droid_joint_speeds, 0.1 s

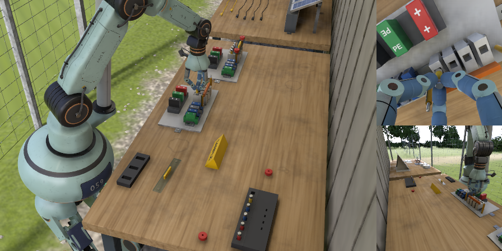R joints -73 26 99 -11 52 30, 136 486 89, 0 1 -100, 65 76 1, 5, tips 0 -11 146, 10 5 146, -8 5 146. Torso joints 228. Base. Camera 895 -664 935, -46 65 -60, 82 57 0

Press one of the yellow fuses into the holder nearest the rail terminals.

[0.00, 0.04, 0.02, -0.01, -0.06, 0.01, 1.00, 0.000, 0.000, 0.000, 0.000, 0.000, 0.000, 0.000, 0.000, 0.000, 0.000, 0.000, 0.000, 0.00]
